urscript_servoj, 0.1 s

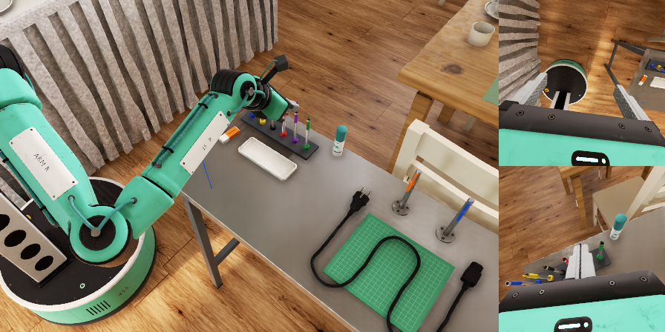R joints -23 68 32 109 54 -58 25, 544 -643 150, 71 -19 -67, -26 -97 0, 1. L joints 101 -5 -66 65 91 -115 72, 583 -115 391, 0 0 -100, 0 -100 0, 110. Torso joints 595. Camera -11 -1045 821, 42 43 -80, 66 -75 -5
servoj([-0.4092, 1.1852, 0.5532, 1.9040, 0.9358, -1.0149, 0.4377]) # right
rq_move(253) # right
servoj([1.7709, -0.0804, -1.1538, 1.1341, 1.5893, -2.0150, 1.2628]) # left
rq_move(0) # left
set_torso([0.595])

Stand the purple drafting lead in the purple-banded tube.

servoj([-0.4112, 1.1677, 0.5257, 1.8974, 0.9125, -0.9870, 0.4388]) # right
rq_move(255) # right
